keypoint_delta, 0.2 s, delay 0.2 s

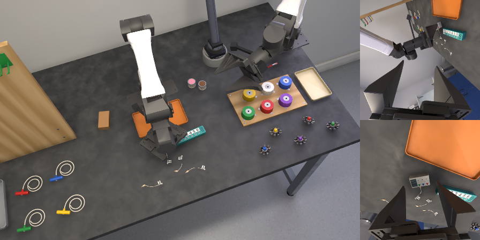R -142 1019 504, 1 100 -2, 62 1 78, 75. L 88 844 625, -77 28 -57, 50 82 -27, 75. Camera 1863, -5 87 50, 100 6 0

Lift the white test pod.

R500504500500500500499500500 L501500501498500500499500501
